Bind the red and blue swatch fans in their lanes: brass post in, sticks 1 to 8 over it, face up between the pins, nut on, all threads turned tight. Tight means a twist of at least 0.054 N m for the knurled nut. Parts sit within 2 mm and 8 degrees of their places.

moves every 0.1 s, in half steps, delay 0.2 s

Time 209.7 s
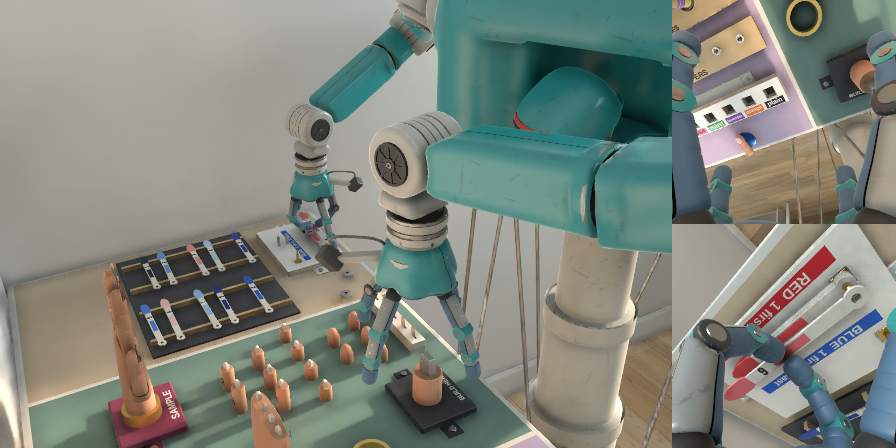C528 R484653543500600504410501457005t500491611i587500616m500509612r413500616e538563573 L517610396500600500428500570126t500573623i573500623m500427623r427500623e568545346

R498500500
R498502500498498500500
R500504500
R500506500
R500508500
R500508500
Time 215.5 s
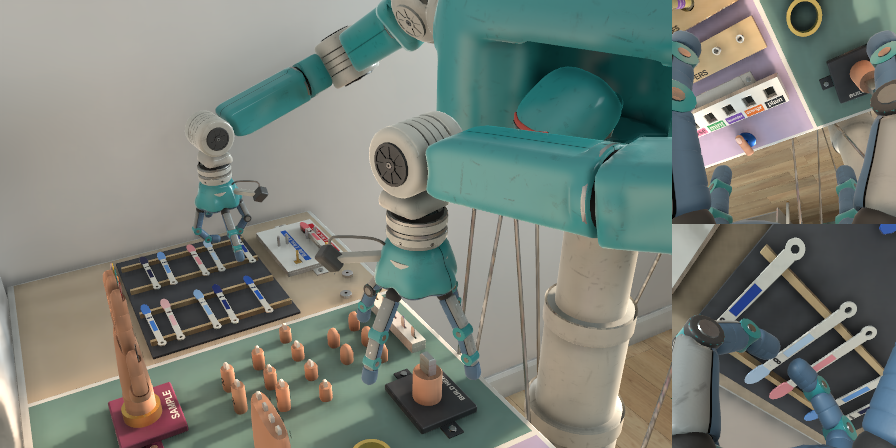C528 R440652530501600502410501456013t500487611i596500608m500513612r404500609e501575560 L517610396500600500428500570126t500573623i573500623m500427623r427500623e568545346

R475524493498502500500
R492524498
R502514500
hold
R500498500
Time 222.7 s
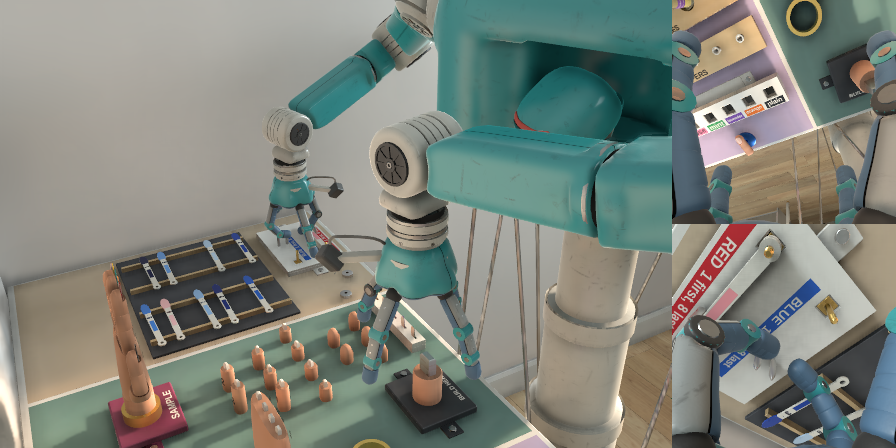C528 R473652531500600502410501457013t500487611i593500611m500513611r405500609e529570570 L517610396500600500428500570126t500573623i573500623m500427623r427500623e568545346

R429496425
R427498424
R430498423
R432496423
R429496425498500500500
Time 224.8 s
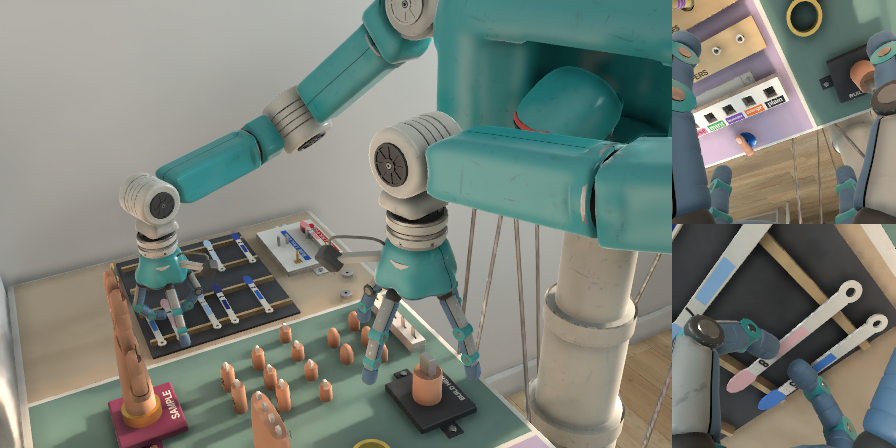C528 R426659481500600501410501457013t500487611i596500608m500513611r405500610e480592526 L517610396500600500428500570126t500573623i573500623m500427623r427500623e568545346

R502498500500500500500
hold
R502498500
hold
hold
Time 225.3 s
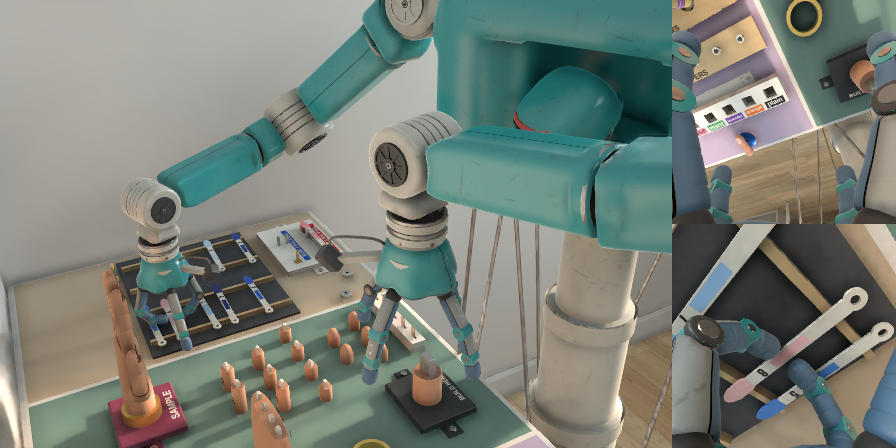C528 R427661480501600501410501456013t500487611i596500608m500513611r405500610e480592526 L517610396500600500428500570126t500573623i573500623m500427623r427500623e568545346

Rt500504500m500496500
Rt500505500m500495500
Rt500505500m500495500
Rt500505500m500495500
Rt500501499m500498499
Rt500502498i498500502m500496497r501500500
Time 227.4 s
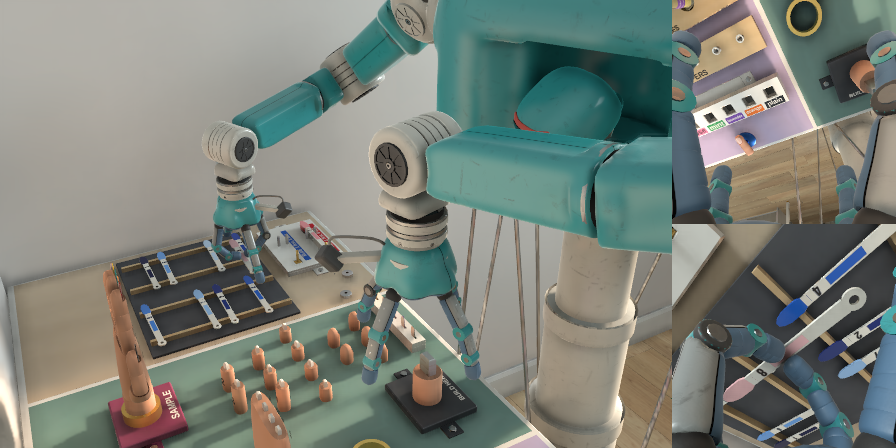C528 R456649512500600502410501456005t500491611i589500615m500509612r411500615e504581558 L517610396501600500428500570126t500573623i573500623m500427623r427500623e568545346

R572498578
R569500575i499500501r502500501
R564500570
R555500560502500500500
R545504548i501500499
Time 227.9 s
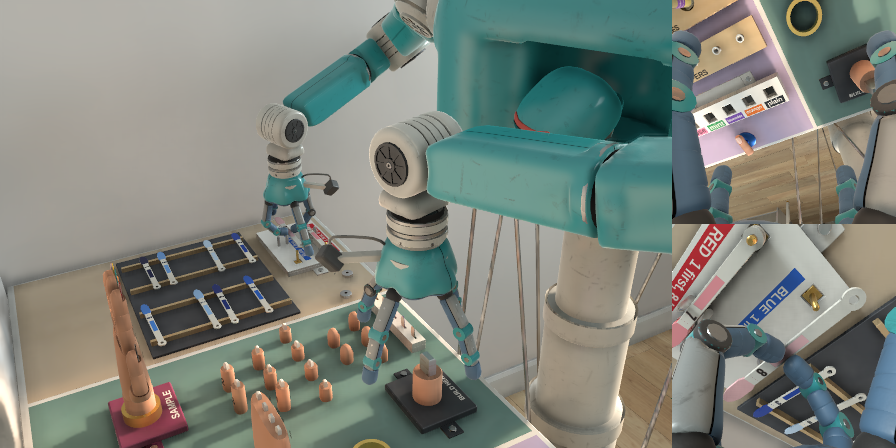C528 R475649533500600503410501456005t500491611i590500614m500509612r413500616e527570570 L517610396501600500428500570126t500573623i573500623m500427623r427500623e568545346

R535512538
R520516522
R507518507
hold
R500502500
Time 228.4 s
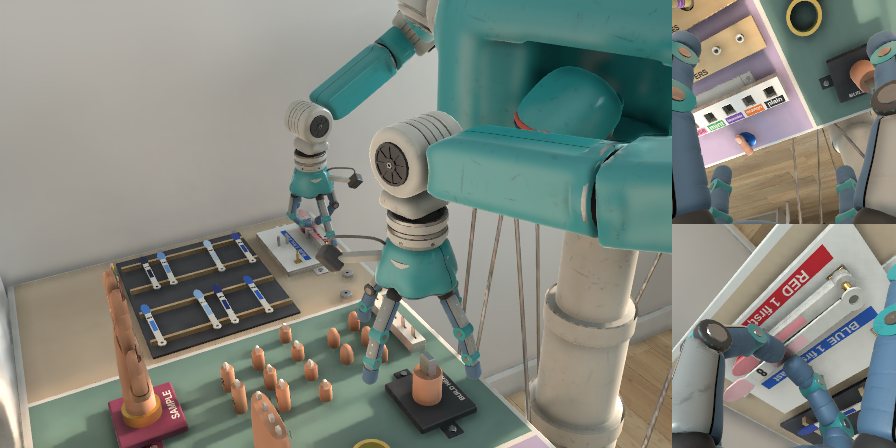C528 R484652543500600503410501456005t500491611i588500615m500509612r414500616e539564573 L517610396500600500428500570126t500573623i573500623m500427623r427500623e568545346

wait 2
R500500500
R500502498
R500506498
R500508500
R500508500
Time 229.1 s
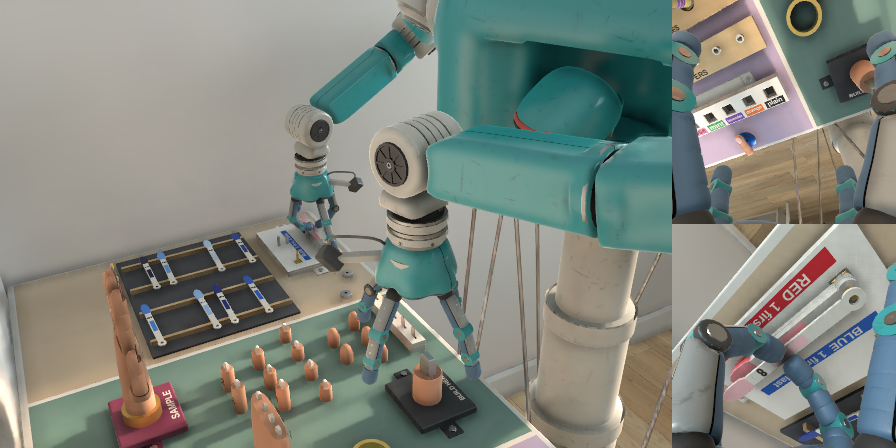C528 R484654542500600504410501456005t500491611i588500616m500509612r414500616e539565572 L517610396500600500428500570126t500573623i573500623m500427623r427500623e568545346

R500508500
R502508500
R502506502
hold
R500498500
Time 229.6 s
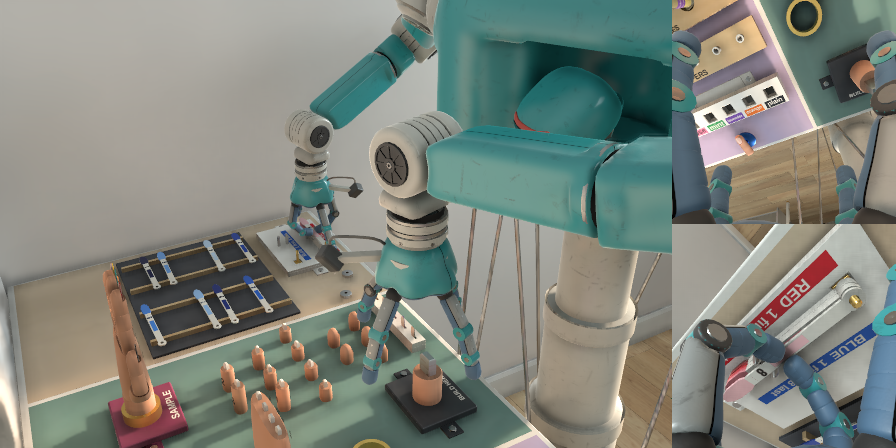C528 R484657542500600503410501456005t500491611i588500616m500509612r414500616e538567572 L517610396500600500428500570126t500573623i573500623m500427623r427500623e568545346

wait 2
R500498500
hold
Rt500502499i502500498m500496498
Rt500501499i501500500m500499499
Rt500499500m500501500
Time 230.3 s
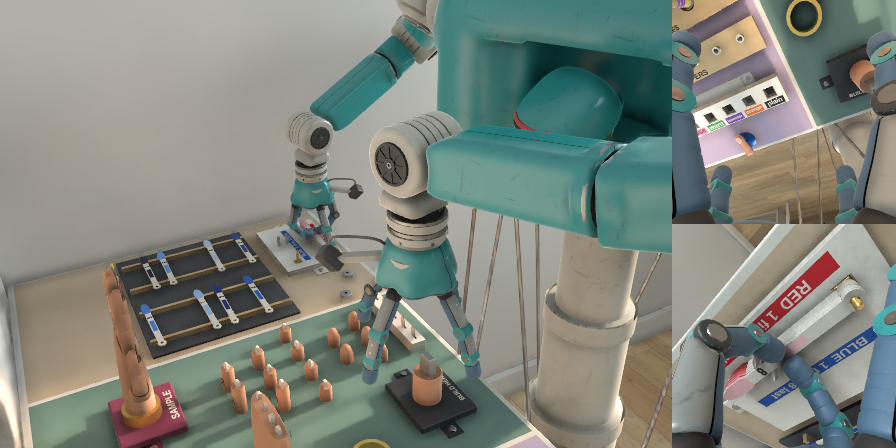C528 R484657542500600504410501456005t500491611i588500615m500509612r414500616e538567572 L517610396500600500428500570126t500573623i573500623m500427623r427500623e568545346

Rt500498500m500503500
Rt500496500m500504500
Rt500496500i504500497r496500497
Ri506500496r493500496
Ri506500495r492500494
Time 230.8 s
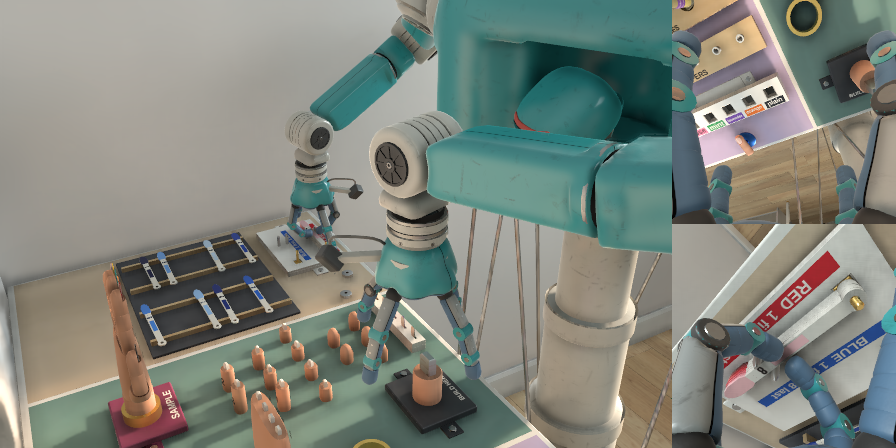C528 R484657542500600504410501456009t500489612i588500615m500511612r414500616e538567572 L517610396500600500428500570126t500573623i573500623m500427623r427500623e568545346

R498496500i505500496
R492480498r497500497
R479466494r498500498
R448472483i502500498r498500498
R418486471498500500500
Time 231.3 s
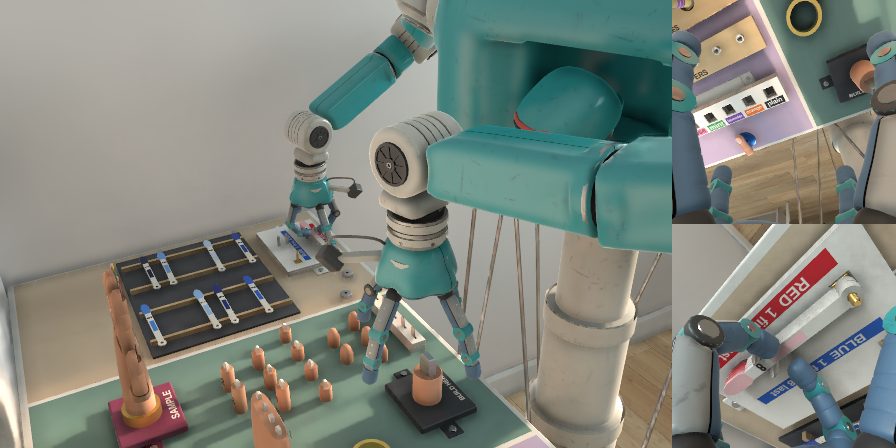C528 R483654542500600504410501456013t500487611i595500610m500513612r408500612e537565572 L517610396500600500428500570126t500573623i573500623m500427623r427500623e568545346

R398494467i501500499r498500498
R395496465498500500500i502500498
R395496465r496500497
R396498467
R395498467498500500500
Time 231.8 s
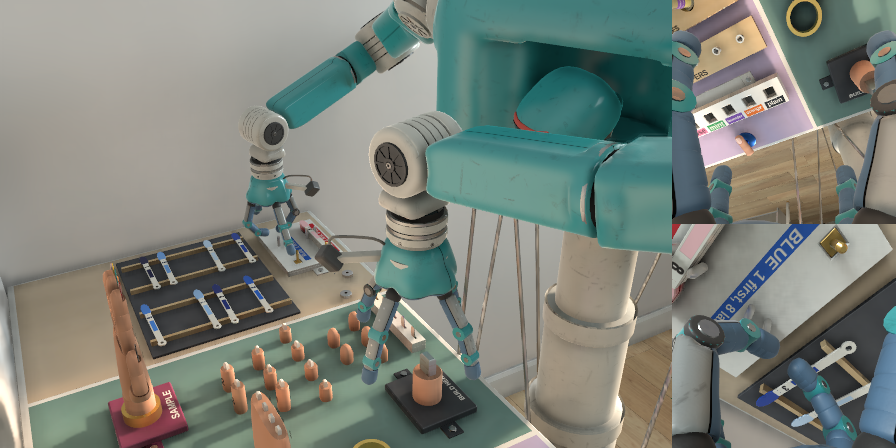C528 R462652535500600502410501456013t500486611i594500610m500513612r410500614e519571568 L517610396500600500428500570126t500573623i573500623m500427623r427500623e568545346

R397498465r497500497
R395496465r497500497
R397496465r497500497
R400498468498500500500r498500498
R408500469
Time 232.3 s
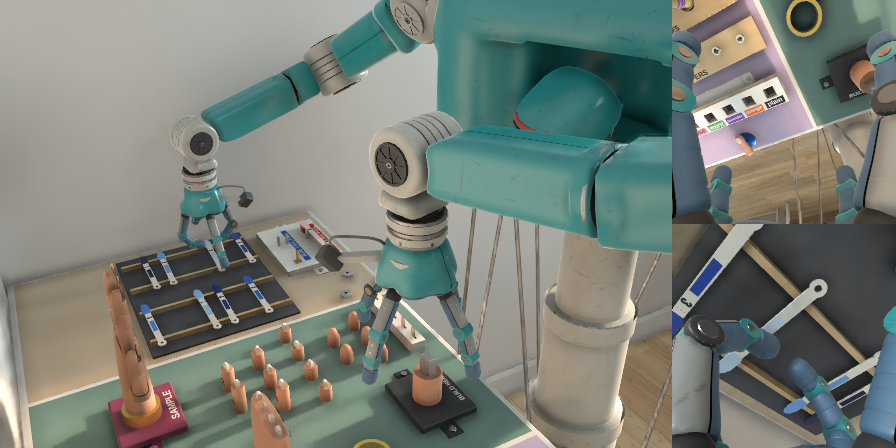C528 R433652526501600502410501456013t500486611i594500610m500513612r407500611e495578555 L517610396500600500428500570126t500573623i573500623m500427623r427500623e568545346

R424506474
R443514480r498500498
R467522489r498500498
R486526497r498500498
R498518502
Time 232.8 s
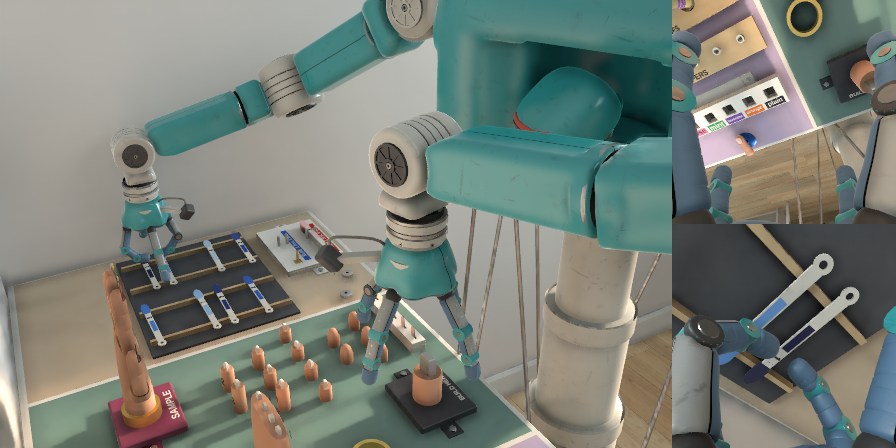C528 R410654518501600501410502457013t500486611i594500610m500513612r408500612e477580536 L517610396500600500428500570126t500573623i573500623m500427623r427500623e568545346

R502504500
hold
hold
hold
R500504500
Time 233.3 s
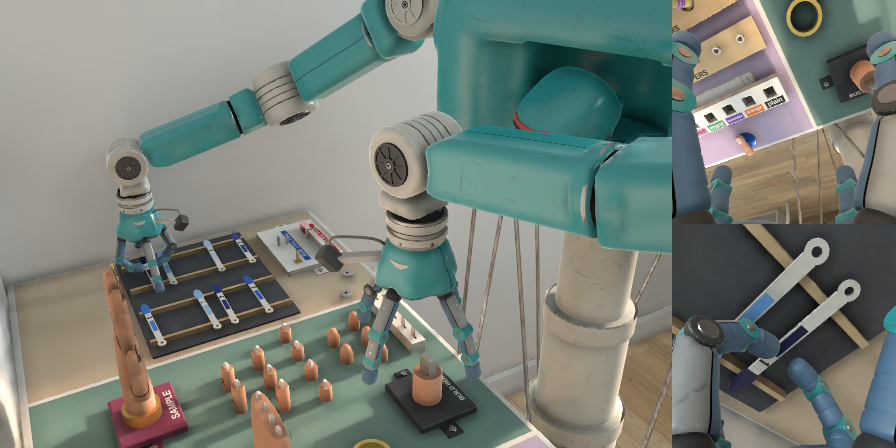C528 R408658518501600501410501456013t500486611i594500610m500513612r410500614e475582532 L517610396500600500428500570126t500573623i573500623m500427623r427500623e568545346

R500510500500498500500
R502510500
R502508500500498500500
hold
hold
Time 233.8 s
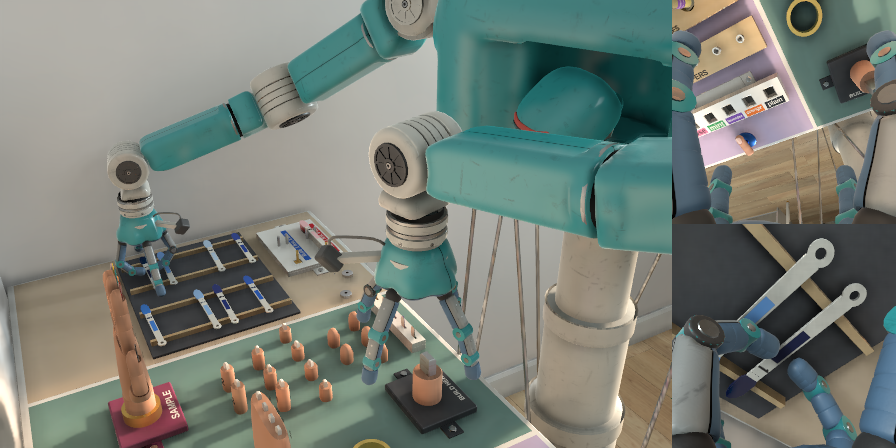C528 R408660518501600501410501456013t500486611i594500610m500513612r410500614e475583531 L517610396501600500428500570126t500573623i573500623m500427623r427500623e568545346

hold
Rt500505500i502500498m500494500r494500495
hold
Rt500505499m500494499
Rt500505500m500494499
Rt500502499i502500498m500497498
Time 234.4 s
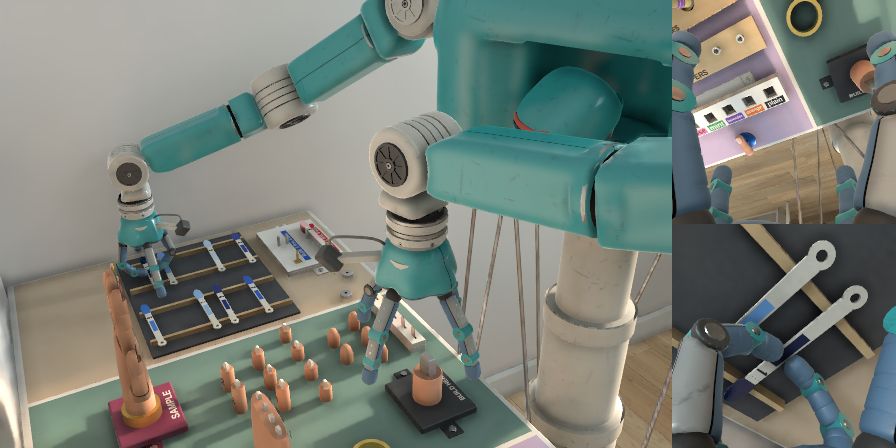C528 R408660518501600501411501455006t500490612i594500611m500509612r406500611e475583530 L517610396500600500428500570126t500573623i573500623m500427623r427500623e568545346

Rt500502498i500500499m500496497r502500501
R500492502t500502497i499500501m500495496r503500503
R500478502i499500501m500496496r504500503
R507462504i499500501m500496497
R523450509
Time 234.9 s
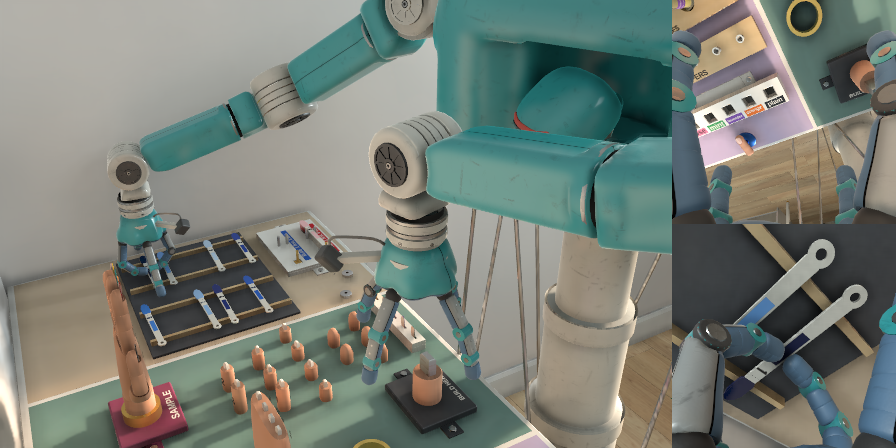C528 R408658518501600501411501455005t500490612i592500612m500509612r408500612e475582532 L516610396501600500428500570126t500573623i573500623m500427623r427500623e568545346

R546454515r503500502
R575474523502500500500r504500503
R596492529
R602498533500502500500
R602498531500502500500
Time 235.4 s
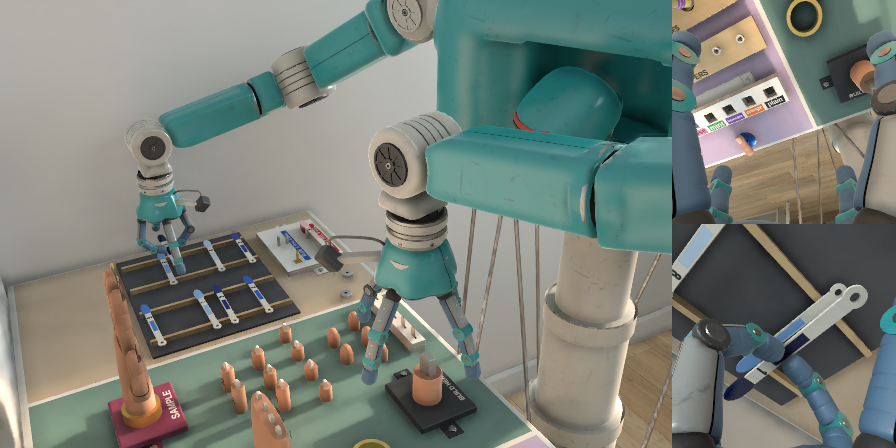C528 R421650521501600502411501455005t500490612i591500613m500509612r411500614e483579545 L517610396501600500428500570126t500573623i573500623m500427623r427500623e568545346

R602498531
R602498531502500500500
R602498531e585484546
R596498529
R587498526500502500500
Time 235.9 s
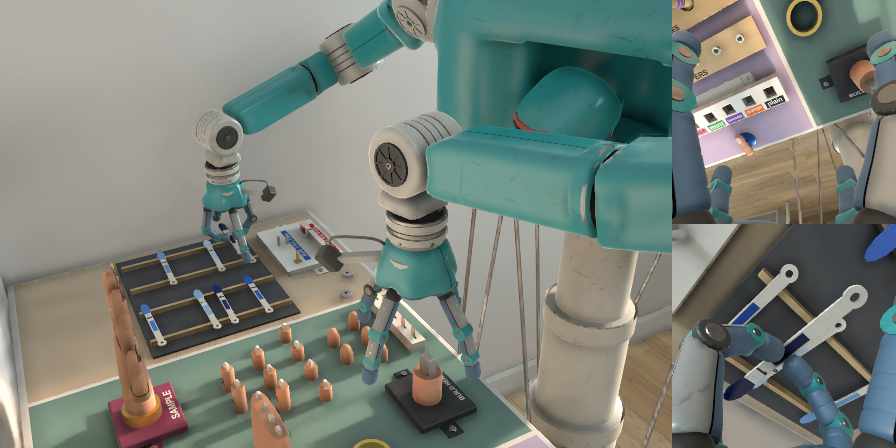C528 R448650530500600503410501456005t500490612i591500613m500509612r413500616e504574562 L517610396501600500428500570126t500573623i573500623m500427623r427500623e568545346

R573500523
R560504518502500500500
R542508513
R523514507
R510514502
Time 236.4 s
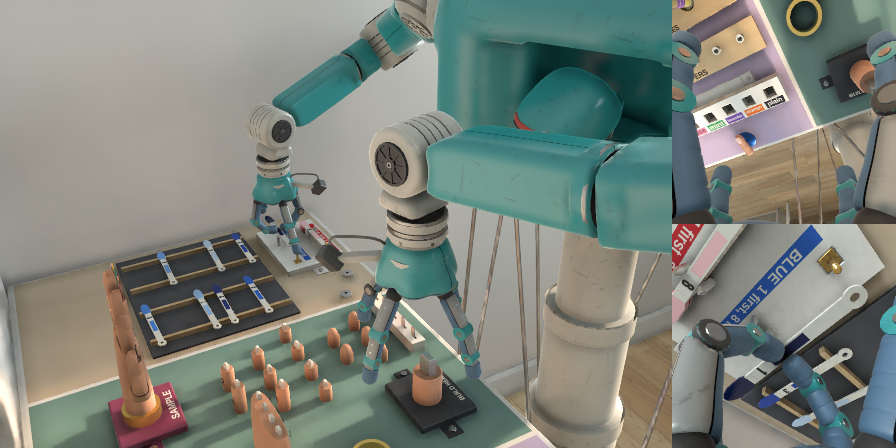C528 R469651536499600504410501457005t500490612i591500613m500509612r413500616e523569570 L517610396500600500428500570126t500573623i573500623m500427623r427500623e568545346

R502506500
hold
hold
R498500502
R498502502
R500506502
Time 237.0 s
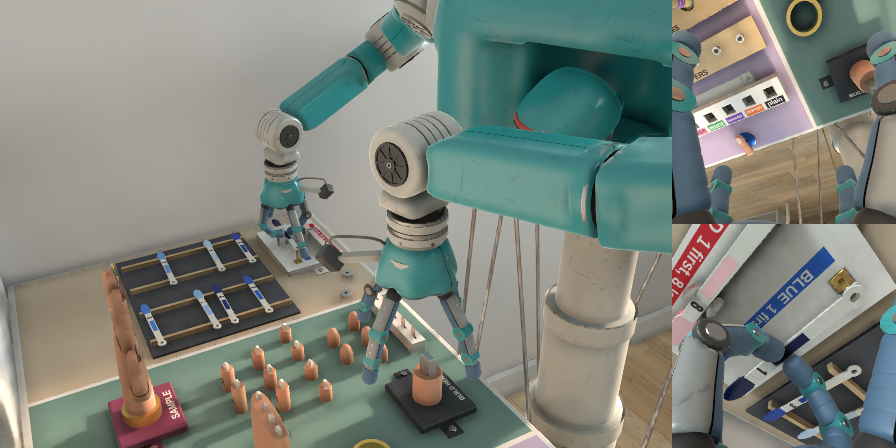C528 R471653536500600504410501457005t500490612i591500613m500509612r413500616e526570570 L517610396500600500428500570126t500573623i573500623m500427623r427500623e568545346

R500508502
R500510500
R502510500
R502508500
R500504500
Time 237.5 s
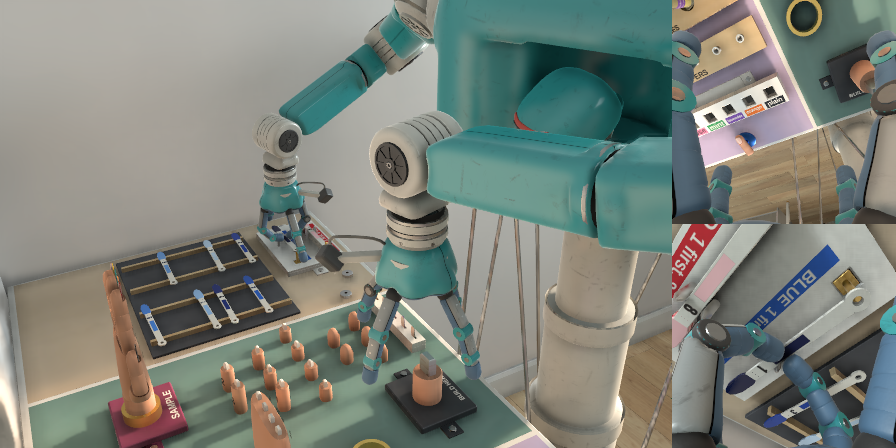C528 R470656536500600504410501457005t500490612i591500613m500509612r413500616e525571570 L517610396500600500428500570126t500573623i573500623m500427623r427500623e568545346

R500502500
hold
hold
hold
R500498500502500500500
R500498498504500503500m500497498r501500500
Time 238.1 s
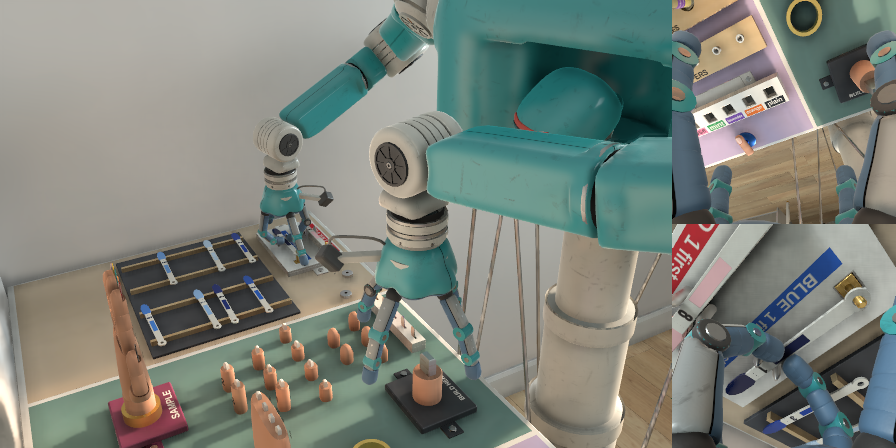C528 R470657536500600504410501456005t500490611i591500613m500509612r413500616e525572569 L517610396500600500428500570126t500573623i573500623m500427623r427500623e568545346

R500498498504500503500
R502498498504500501500
R502498500504500501500
R500498500504500503500
hold
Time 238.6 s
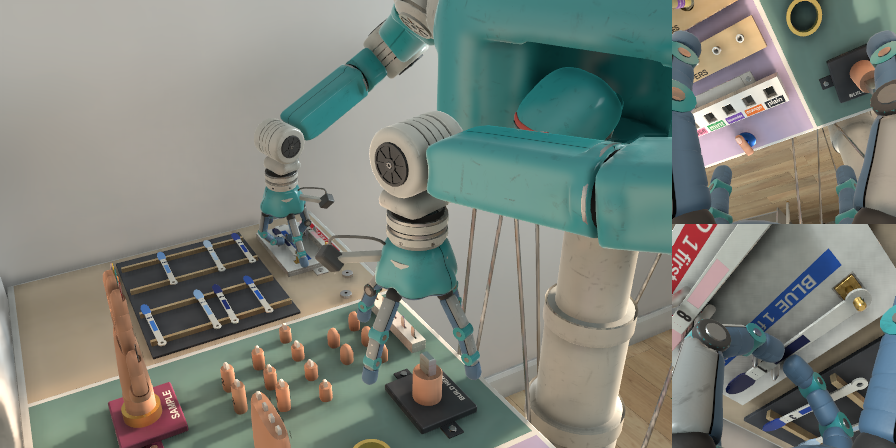C528 R470657536498600507410501456005t500491611i591500613m500509612r414500616e525573569 L517610396500600500428500570126t500573623i573500623m500427623r427500623e568545346

hold
hold
R502504500502500500500
R502508500504500501500
R500510500504500501500
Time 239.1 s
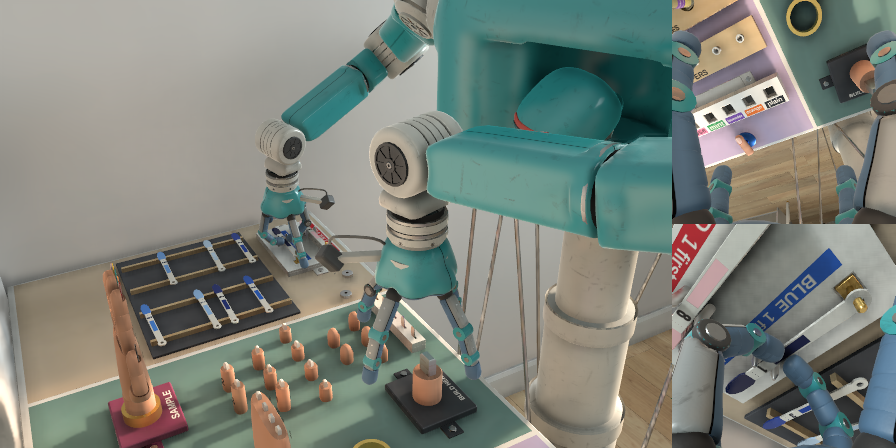C528 R470657536497600508410501457005t500491611i591500613m500509612r414500616e525573569 L517610396500600500428500570126t500573623i573500623m500427623r427500623e568545346

R500508500504500503500
hold
hold
R500498500
hold
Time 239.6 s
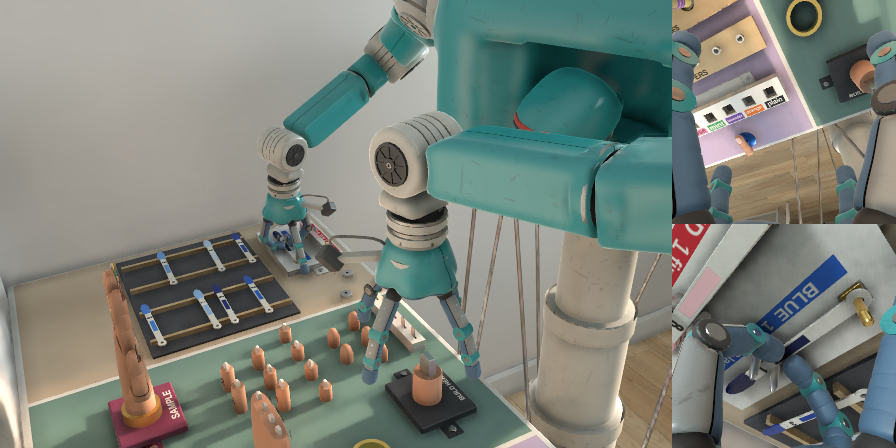C528 R470660536496599511410501457005t500491611i591500613m500509612r414500616e525575568 L517610396500600500428500570126t500573623i573500623m500427623r427500623e568545346

Rm500498499
Rt500501500m500499500
Rt500499500m500501500
Rt500497500m500502500
Rt500496500m500504500
Ri502500498m500504500r495500497
Ri504500497r494500496
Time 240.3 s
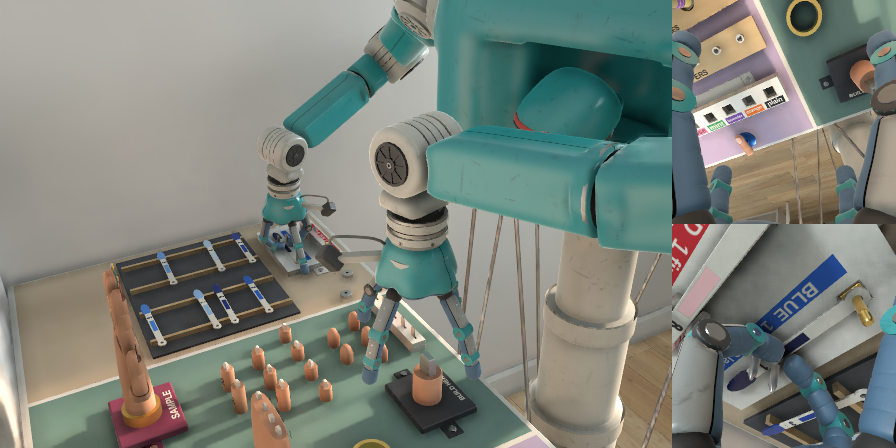C528 R470660536496599511410501457006t500490611i591500613m500509612r414500616e525575568 L517610396500600500428500570126t500573623i573500623m500427623r427500623e568545346

Rr492500494
R500494500m500501499r494500495
R500476500i503500497m500500499
R497458493i503500497r497500498
R483458464496500497500i503500497
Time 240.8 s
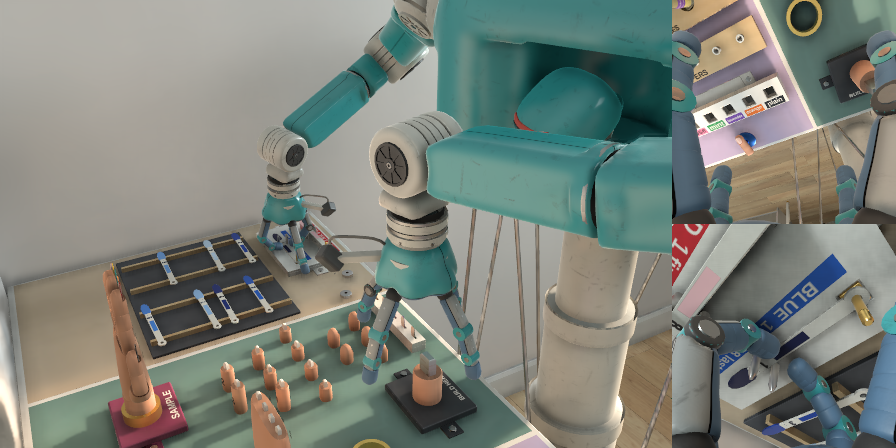C528 R470659536496599511410501457013t500487611i593500611m500513612r407500611e525575568 L517610396500600500428500570126t500573623i573500623m500427623r427500623e568545346

R467470432495500497500
R455484411495502497500
R452494405495502497500
R450496404495500497500
R450496404493500496500
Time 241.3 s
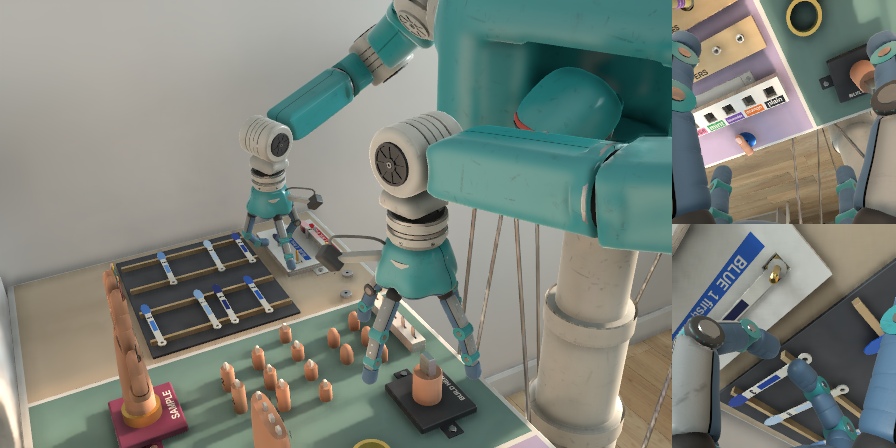C528 R464652523497600508410501457013t500487611i593500612m500513611r404500608e516577565 L517610396500600500428500570126t500573623i573500623m500427623r427500623e568545346

R453498407493502496500
R458500414
R465508430496500499500
R474516448496500499500
R487524473496500499500
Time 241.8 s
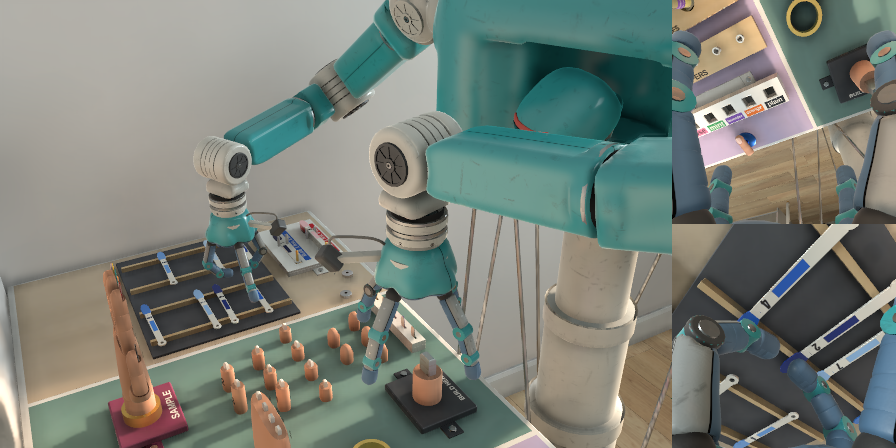C528 R451652498500600503409502458013t500487611i593500612m500513611r404500609e498587550 L517610396500600500428500570126t500573623i573500623m500427623r427500623e568545346

R496526491
R500516500
hold
hold
R502506500
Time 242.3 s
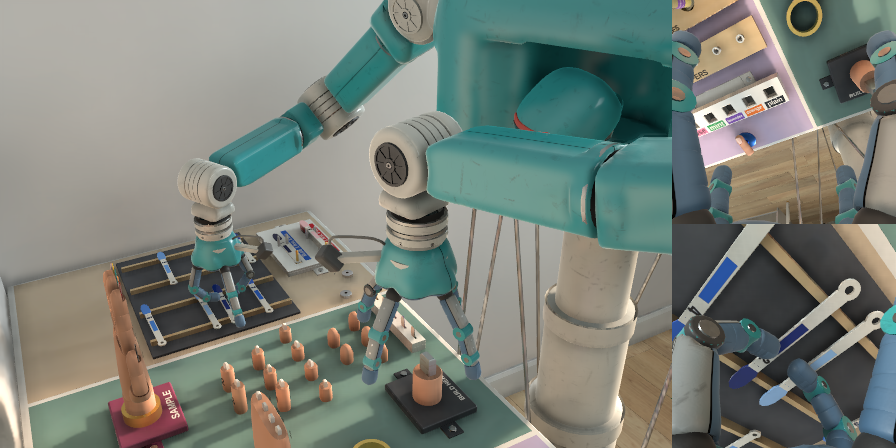C528 R447658490501600501409501458013t500487611i593500612m500513611r404500609e494592542 L517610396500600500428500570126t500573623i573500623m500427623r427500623e568545346

R502512500
R502512500
R502508500
hold
hold
